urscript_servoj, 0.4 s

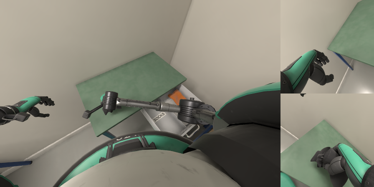R joints 31 13 -70 105 6 -81 52, 354 98 892, -5 -2 -100, 92 38 -5, 7, tips 17 36 123, 21 57 125, 4 58 125, -13 54 122, -28 55 109. L joints 9 104 -46 118 38 -12 55, 387 400 950, 9 -1 -100, -98 18 -9, 44, tips 15 -17 124, 21 -76 125, 4 -77 125, -12 -77 122, -28 -79 109. Torso joints 371. Base. Head -14 56. Camera 78 -18 1415, 52 -14 -84, -25 -97 1
servoj([0.5442, 0.2281, -1.2204, 1.8389, 0.1133, -1.4140, 0.8989]) # right
rq_move(237) # right
set_thumb([0.017, 0.036, 0.123]) # right
set_index([0.021, 0.057, 0.125]) # right
set_middle([0.004, 0.058, 0.125]) # right
set_ring([-0.013, 0.054, 0.122]) # right
set_little([-0.028, 0.055, 0.109]) # right
servoj([0.1581, 1.8192, -0.8076, 2.0672, 0.6718, -0.2128, 0.9620]) # left
rq_move(138) # left
set_thumb([0.015, -0.017, 0.124]) # left
set_index([0.021, -0.076, 0.125]) # left
set_middle([0.004, -0.077, 0.125]) # left
set_ring([-0.012, -0.077, 0.122]) # left
set_little([-0.028, -0.079, 0.109]) # left
set_torso([0.371])
set_base([0.000, 0.000, 0.0000])
set_head([-0.2500, 0.9807])

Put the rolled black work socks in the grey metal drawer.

servoj([0.4959, 0.5242, -1.1150, 2.1096, 0.2964, -1.4640, 0.8271]) # right
rq_move(254) # right
set_thumb([0.017, 0.046, 0.120]) # right
set_index([0.021, 0.051, 0.123]) # right
set_middle([0.004, 0.054, 0.124]) # right
set_ring([-0.013, 0.052, 0.122]) # right
servoj([0.1602, 1.8200, -0.8087, 2.0692, 0.6700, -0.2151, 0.9636]) # left
set_index([0.021, -0.077, 0.125]) # left
set_ring([-0.012, -0.076, 0.122]) # left
set_little([-0.027, -0.079, 0.109]) # left
set_base([0.000, 0.000, -0.0002])
set_head([-0.2473, 0.9800])
